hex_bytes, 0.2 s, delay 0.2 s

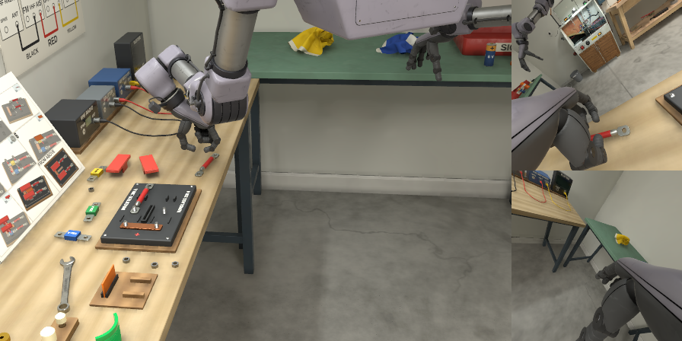R 466 538 1641, 0 100 0, -42 0 91, 96, tips 15 -12 123, 26 105 124, 5 106 125, -16 106 122, -40 102 103. L -161 654 1387, -1 100 0, -100 -1 0, 10, tips 15 -29 109, 22 -64 110, 5 -43 74, -11 -40 66, -27 -38 59. Base. Camera 704, -1 46 89, 100 3 0

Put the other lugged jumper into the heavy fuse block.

8008008008008008000008008008008008008008008008008008008008008008007E67EF84F800800800E67800800800800800800800800800800800800800800800800800800
